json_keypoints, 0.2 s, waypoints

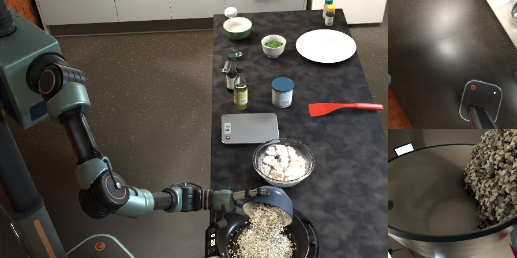R 365 -694 207, 66 -75 -3, 17 18 -97, 123, tips 0 -72 146, 12 72 146, -12 65 147. L 335 332 564, 40 15 -91, 19 -98 -7, 126, tips 0 75 145, 12 -74 147, -12 -74 147. Camera -357 -1308 1396, 46 57 -68, 73 -68 -8
{"right": {"points": [286.0, -603.5, 210.3, 352.6, -707.2, 276.3, 376.9, -680.8, 137.7], "thumb": [0.0, -71.9, 146.1], "index": [11.5, 71.7, 145.6], "middle": [-11.5, 64.9, 146.6]}, "left": {"points": [286.9, 314.7, 672.3, 348.5, 260.7, 558.2, 320.6, 403.7, 569.0], "thumb": [0.0, 75.1, 145.4], "index": [11.5, -74.1, 146.5], "middle": [-11.5, -74.1, 146.5]}}

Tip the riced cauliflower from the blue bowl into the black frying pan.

{"right": {"points": [269.5, -610.6, 206.8, 317.6, -722.1, 268.6, 369.9, -687.2, 155.8], "thumb": [0.0, -43.1, 151.9], "index": [11.5, 41.8, 150.1], "middle": [-11.5, 39.4, 148.9]}, "left": {"points": [286.4, 315.4, 672.3, 348.1, 261.3, 558.3, 320.2, 404.4, 568.9]}}
